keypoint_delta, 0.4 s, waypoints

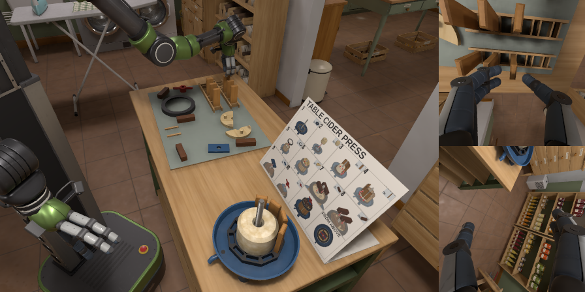R -248 553 294, 72 64 -28, 60 -77 -23, 126, tips 0 -75 146, 12 74 147, -12 74 147. L 41 633 1231, 0 100 0, -32 0 95, 35, tips 0 26 145, 12 -25 146, -12 -26 146. Base. Camera 773, 0 67 74, 100 -1 0

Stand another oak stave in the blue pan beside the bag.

R500500500t500500500i500500500m500500500 L499521502503501488496501511t500493500i500506500m500506500 B500500500
